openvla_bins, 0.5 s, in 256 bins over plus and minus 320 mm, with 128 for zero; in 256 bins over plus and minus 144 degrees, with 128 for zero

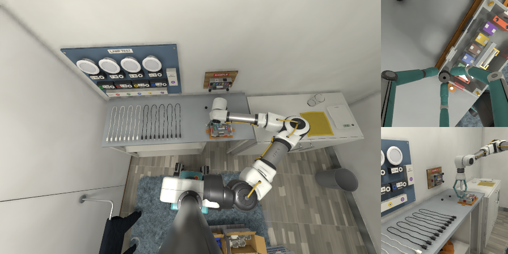R 167 -22 1057, 0 34 94, 7 94 -34, 26, tips 0 -19 199, 16 9 200, -17 9 200. Base. Camera 1041, 0 -34 -94

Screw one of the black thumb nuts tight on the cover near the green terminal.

128 128 128 128 116 96 6 128 130 128 125 126 127 131 127 127 128 128 128
